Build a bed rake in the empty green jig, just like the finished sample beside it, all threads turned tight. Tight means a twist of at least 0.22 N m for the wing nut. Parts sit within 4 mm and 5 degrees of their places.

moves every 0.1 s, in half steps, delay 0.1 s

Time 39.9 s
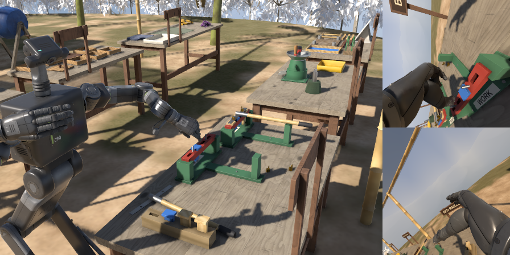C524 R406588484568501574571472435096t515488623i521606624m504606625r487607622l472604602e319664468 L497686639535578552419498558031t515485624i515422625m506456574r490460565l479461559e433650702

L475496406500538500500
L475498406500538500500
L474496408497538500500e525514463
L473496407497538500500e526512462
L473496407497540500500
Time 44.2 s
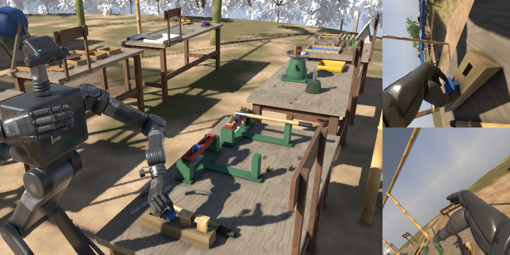C524 R406588484568501574571472435096t515488623i521606624m504606625r487607622l472604602e319664468 L472713536556578471547499588021t515478624i515428625m506456574r490460565l479461559e450674648

Lt501488498i501510498m500500497r500500497l500500498
Lt501483496i501515496
Lm500500497r500500497l500500497
L500486503t501484496i502516496m500500497r500500497
L500464503m500500497r500500497l501499498
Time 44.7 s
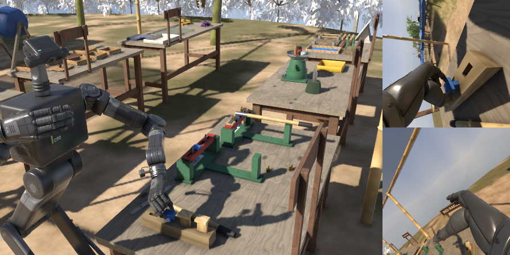C524 R406588484568501574571472435096t515488623i521606624m504606625r487607622l472604602e319664468 L472713536556578471547499588019t515477624i515429625m506456571r490460563l479461557e450674648

L500436503m500500497r500500497l501499498
L501412504m500500497r500500497l500499498
L504402518498494501500
L510404535498488501500m500500497r500499498l500500498
L517422561500478500500
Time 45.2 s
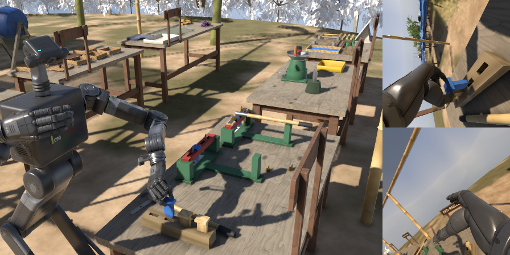C524 R406588484568501574571472435096t515488623i521606624m504606625r487607622l472604602e319664468 L473697537556578472546500589019t515477624i515429625m506456566r490460559l479459554e453667649

L523442586500470500500m500499498r500499498l500499498
L526466602500464500500
L529476609500462500500
L529480609500462500500m500499499r499498499e486482577
L529480606500462500500e483478576
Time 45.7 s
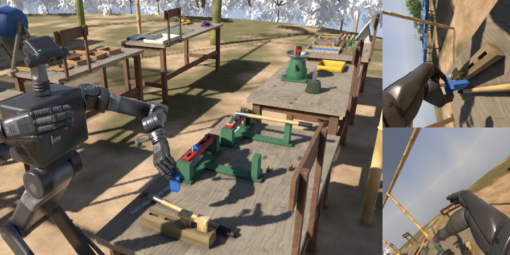C524 R406588484568501574571472435096t515488623i521606624m504606625r487607622l472604602e319664468 L478684559562578487521500598020t515477624i515429625m506455564r490459556l478459551e452662664

L529480606500462500500
L531480608501460502500
L531482608501460502500
L533482608502460499500
L533482608502462499500
